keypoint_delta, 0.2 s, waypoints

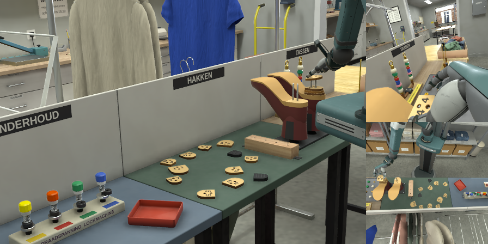R 504 380 1948, -54 60 59, 70 -7 71, 37, tips 16 11 124, 15 82 125, 6 43 68. Base. Camera 1440, -1 28 96, 100 4 0

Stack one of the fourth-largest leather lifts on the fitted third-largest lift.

R500500500497501497503500504t500500500i500500500m500500504 B500500500
